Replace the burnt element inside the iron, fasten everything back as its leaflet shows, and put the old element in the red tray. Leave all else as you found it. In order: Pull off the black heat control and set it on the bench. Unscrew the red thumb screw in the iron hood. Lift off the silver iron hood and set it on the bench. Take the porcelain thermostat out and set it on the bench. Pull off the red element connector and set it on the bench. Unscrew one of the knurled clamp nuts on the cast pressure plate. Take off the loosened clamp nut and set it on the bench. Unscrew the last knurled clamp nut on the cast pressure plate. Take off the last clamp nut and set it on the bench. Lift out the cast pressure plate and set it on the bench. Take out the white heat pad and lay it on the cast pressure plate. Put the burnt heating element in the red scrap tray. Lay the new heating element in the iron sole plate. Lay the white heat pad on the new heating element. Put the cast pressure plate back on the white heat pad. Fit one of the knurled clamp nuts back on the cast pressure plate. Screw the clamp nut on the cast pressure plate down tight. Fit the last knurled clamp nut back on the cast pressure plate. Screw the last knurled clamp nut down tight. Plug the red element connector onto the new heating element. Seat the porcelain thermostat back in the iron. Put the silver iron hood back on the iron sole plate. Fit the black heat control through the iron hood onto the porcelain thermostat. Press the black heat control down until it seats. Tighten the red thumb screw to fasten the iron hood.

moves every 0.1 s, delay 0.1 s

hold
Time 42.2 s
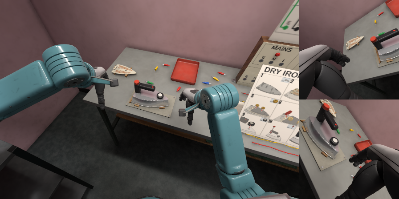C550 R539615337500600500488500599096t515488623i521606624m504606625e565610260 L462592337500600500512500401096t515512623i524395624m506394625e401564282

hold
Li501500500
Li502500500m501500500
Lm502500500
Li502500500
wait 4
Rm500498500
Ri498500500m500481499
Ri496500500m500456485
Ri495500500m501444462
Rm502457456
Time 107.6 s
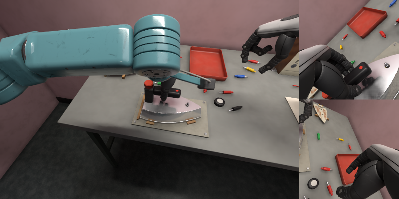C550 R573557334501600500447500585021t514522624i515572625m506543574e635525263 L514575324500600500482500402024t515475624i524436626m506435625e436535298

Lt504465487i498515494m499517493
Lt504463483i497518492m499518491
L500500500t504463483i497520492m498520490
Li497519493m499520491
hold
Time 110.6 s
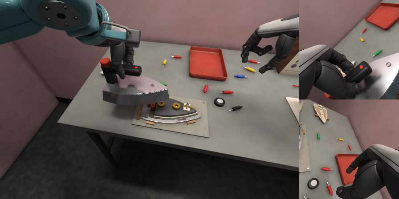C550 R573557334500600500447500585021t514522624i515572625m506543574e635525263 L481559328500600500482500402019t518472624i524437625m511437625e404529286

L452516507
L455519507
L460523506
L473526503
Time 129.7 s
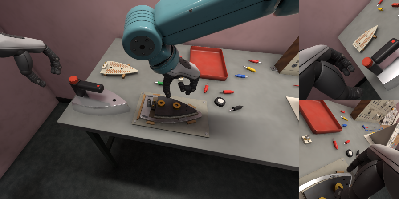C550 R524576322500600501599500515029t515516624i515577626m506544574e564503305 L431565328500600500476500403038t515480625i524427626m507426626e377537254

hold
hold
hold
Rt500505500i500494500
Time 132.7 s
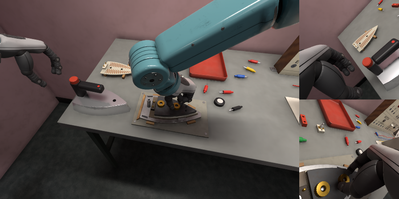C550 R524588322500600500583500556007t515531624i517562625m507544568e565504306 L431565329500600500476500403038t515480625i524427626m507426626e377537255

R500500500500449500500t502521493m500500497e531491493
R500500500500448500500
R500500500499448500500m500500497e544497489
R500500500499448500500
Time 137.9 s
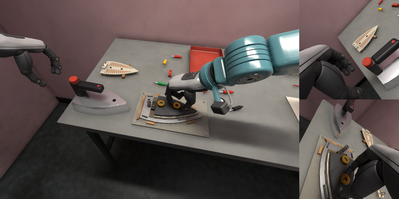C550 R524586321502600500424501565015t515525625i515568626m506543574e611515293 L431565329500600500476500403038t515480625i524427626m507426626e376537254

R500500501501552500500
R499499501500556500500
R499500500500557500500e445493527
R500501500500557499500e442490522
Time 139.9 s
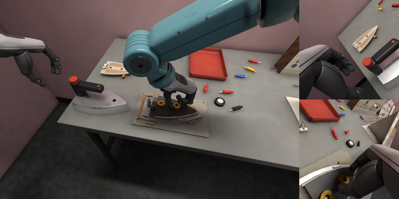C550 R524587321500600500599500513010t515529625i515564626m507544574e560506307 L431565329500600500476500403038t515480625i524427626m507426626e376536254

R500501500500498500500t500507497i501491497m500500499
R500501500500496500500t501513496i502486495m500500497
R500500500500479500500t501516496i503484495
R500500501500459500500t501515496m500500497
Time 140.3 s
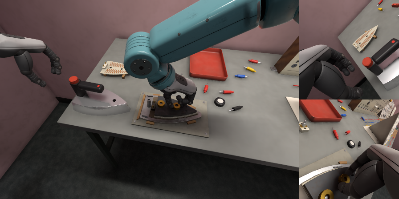C550 R524587321500600500599500516008t515530624i515563625m507544573e560506307 L431565329500600500476500403038t515480625i524427626m507426626e376536254

R500500500500447500500m500500497e528496498
R500500500500444501500m500500497
R500500501500444501500m500500497
R500500500500444500500e545497490
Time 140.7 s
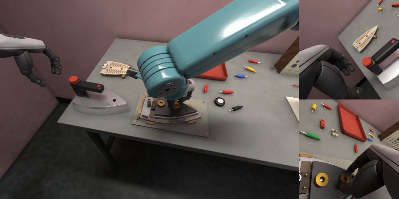C550 R524587321500600499558501582008t515531624i516562625m507544569e575504305 L431565329500600500476500403038t515480625i524427626m507426626e376536254

R500500500500444500500m500500497
R500500500500444501500e555502481
R500500500500444501500e557513479
R500500500500445500500m500500497
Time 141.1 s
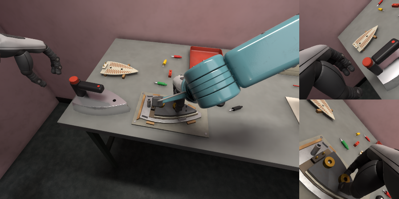C550 R524587322500600499480501598008t515531624i516563625m507544565e597506298 L431565329500600500476500403038t515480625i524427626m507426626e376537254

R501501500500452500500
R500501499500460500500
R500501499499466500500
R501501500499468500500
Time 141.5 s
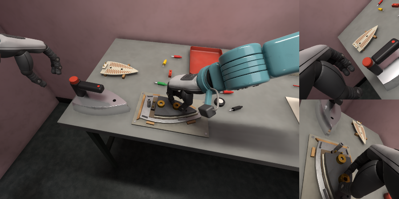C550 R524587322501600500423501564007t515531624i516563625m507544563e607507292 L431565329500600500476500403038t515480625i524427626m507426626e376537254

R500501501500471500500e504502499
R500501501500473500500e509523504
R500501500499473500500e514536506
R500501500500471500500e510539507
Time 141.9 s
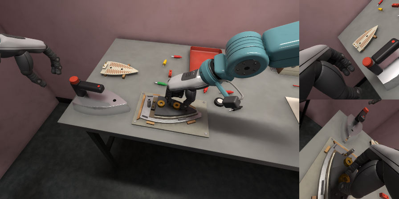C550 R524587322500600500404500528007t515531624i516563625m507544563e610513293 L431565329500600500476500403038t515480625i524427626m507426626e376537255

R500501500500463500500e502546512
R500501500500454500500
R501501500499448500500t503514496m500501500
R500501500500445499500
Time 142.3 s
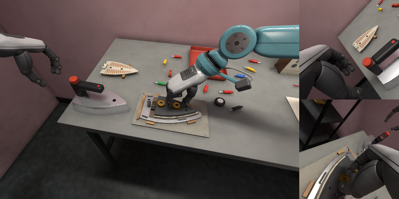C550 R524587322500600501404500471007t515531624i516563626m507544563e607528299 L431565329499600500476500403038t515480625i524427626m507426626e376536254

R500501500500443499500
R500501500500443499500e453506524
R501501500500443499500
R501501500500444499500e452495516
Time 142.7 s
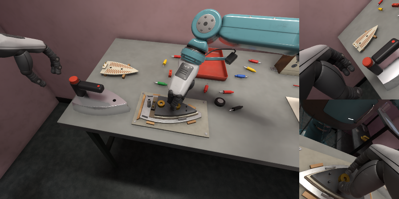C550 R524587322499600500455500411008t517531624i516563626m507545563e589532309 L431565329499600500476500403038t515480625i524427626m507426626e377536255

R501501500500461499500
R500500500500483498500
hold
R501501500
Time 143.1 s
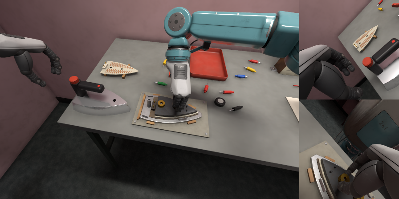C550 R524587322500600499499499400008t517531624i516563625m507545563e580531311 L431565329500600500476500403038t515480625i524427626m507426626e376536255

Rt500514496
Rt500509497i501491497
Rt500502500i500498500
R501500500501501500500t501499500i500501500
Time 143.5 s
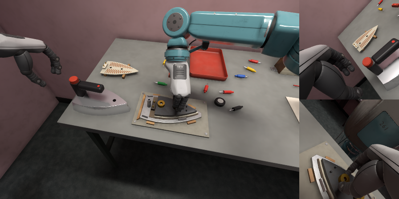C550 R524587322500600500499500400008t516530624i516563625m507545563e580531311 L431565329500600500476500403038t515480625i524427626m507426626e377536254

R500498500501503500500t501499500i500502500
R500497500500512500500t501498500i500502500
R500498500500532500500t500498500i500502500e525498493
R500499500500549500500t500497500i500503500
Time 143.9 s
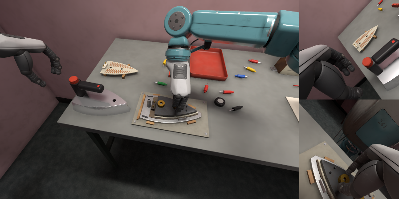C550 R524586321500600500486500401012t516528624i515565626m507545563e585530310 L431565329500600500476500403038t515480625i524427626m507426626e377537254

R501499500500556501500m500500501e547496481
R500500500500557501500m500499505
R500500500500557501500t499499500m500498507e543491475
R500500500500555501500m500498508
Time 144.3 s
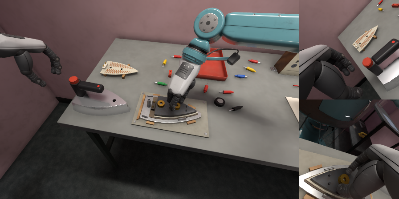C550 R524587322501600501419501442015t516526624i515568626m507544566e604528301 L431565329500600500476500403038t515480625i524427626m507426626e376537255

R500499500500550501500m499500506e526482478
R500499500500545501500m499500502e517474481
R500499500500541501500m500500502
R500499499500536501500m500501502
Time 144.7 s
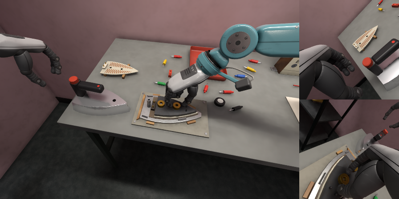C550 R525586322501600500400501509015t515526624i516568626m506543572e612518294 L431565329500600500476500403038t515480625i524427626m507426626e376537255

R499500499500533500500m500501502e503489495
R499500499500534500500e503506500 Le500502500
R499500500500538500500e501519505
R500499501500541501500
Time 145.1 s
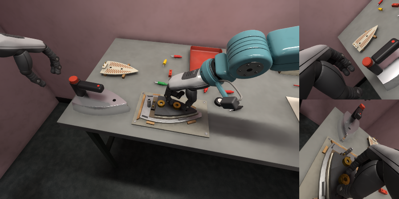C550 R524586321501600499417501556016t515526624i516568626m506544574e612519293 L431565328500600500476500403038t515480625i524427626m507426626e377537254

R500500501501546501500
R499499501501552500500
R499499501501556500500e453494529
R499500501500557500500
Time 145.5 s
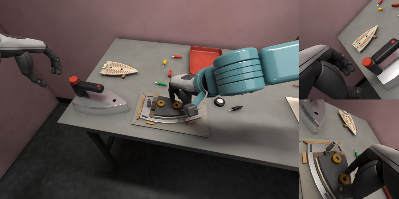C550 R524586321500600499472500596016t515526624i516568626m506544574e600520302 L431565329499600500476500403038t515480625i524427626m507426626e376537255

R500500501500557499500e443498525
R500501499500557499500e443492518
R500500499500557499500e444478509
R500499499499557499500e448470501
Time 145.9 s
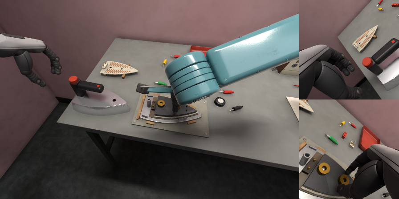C550 R524586322499600500552501586016t515526624i516568626m506544574e578516309 L431565329499600500476500403038t515480625i524427626m507426626e377537254

R500500500499557499500e453473497
R500500501500556499500e461480496
R499499500500542500500e474487495
R499498500500520500500
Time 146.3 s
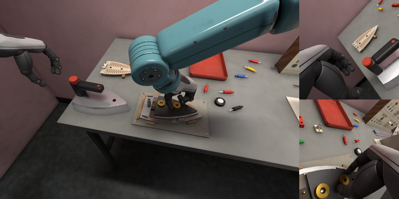C550 R525586321500600500595500530016t515526624i516568626m506544574e564508307 L431565328500600500476500403038t515480625i524427626m507426626e377537255

R500499500500505500500
hold
hold
R500502500t500504500i500496500
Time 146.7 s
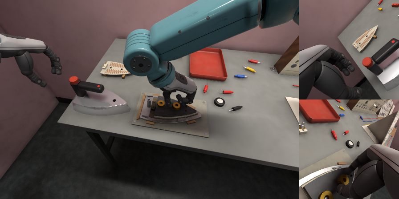C550 R524586322500600500599500512016t515526624i516568626m506544574e561507307 L431565329500600500476500403038t515480625i524427626m507426626e377537255

R501504500t500505500i500494500
R501504500t500505500i500494500
R500501500500499500500t500502500i500494500
R500500499500498500500t500503499i500495499
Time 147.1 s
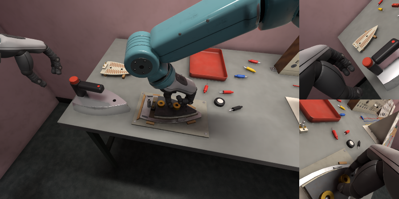C550 R524587322500600500599500513010t516529625i515564626m506544574e561507307 L431565329500600500476500403038t515480625i524427626m507426626e377537255

R500501499500493500500t500509497i501490496m500500498e498496498
R500501500500475500500t500515495i502485494m500500497
R500500500500455500500t500516495i502485494m500500497
R500500500500446500500m500500497e528498498
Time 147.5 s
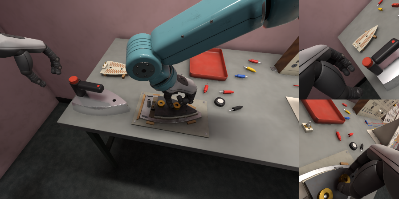C550 R525587321500600500593500537008t516530624i515562625m506544572e564504306 L431565328500600500476500403038t515480625i524427626m507426626e377537254

R500500500500444500500m500500497
R500500500500444500500m500500497
R500499500500444500500m500500497
R500500500500444500500e553499485
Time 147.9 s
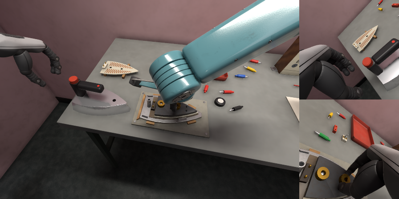C550 R524587322500600500536500593008t516530624i515562625m506544569e581504304 L431565328500600500476500403038t515480625i524427626m507426626e377537255

R501500500500444500500m500500497
R501500499500444500500e558515479
R501500500500446501500
R501500500499454501500t501514496i503484495m500500497
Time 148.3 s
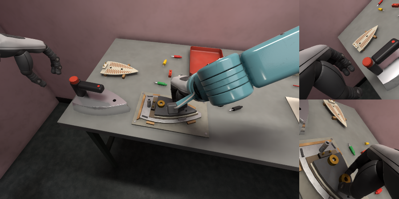C550 R524587322501600500466500594008t515531624i515563625m506544566e598507298 L431565329500600500476500403038t515480625i524427626m507426626e377537255

R501500500499462501500
R501500500499466500500
R501500501500469501500
R501500501500471501500e503507500
